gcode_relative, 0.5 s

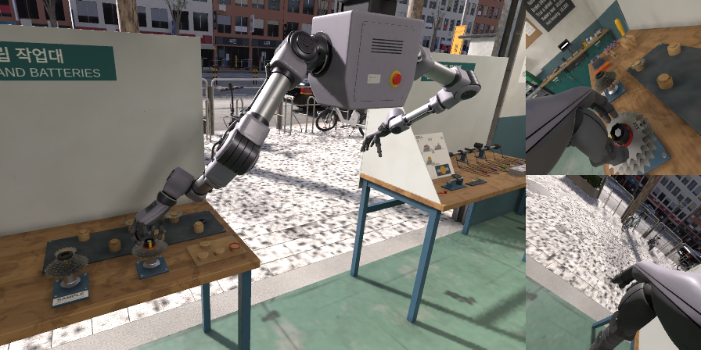R 372 -510 247, 0 0 -100, 100 0 0, 96, tips 15 -12 123, 26 105 124, 5 106 125, -16 106 122, -40 102 103. L 222 643 111, 0 2 -100, 0 -100 -2, 51, tips 15 -14 125, 23 -80 125, 5 -80 125, -11 -40 66, -27 -38 59. Base. Camera -771 770 666, 83 -46 -33, -48 -88 3

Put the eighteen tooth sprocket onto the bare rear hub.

T2 G91 G1 X0.0 Y0.1 Z19.5
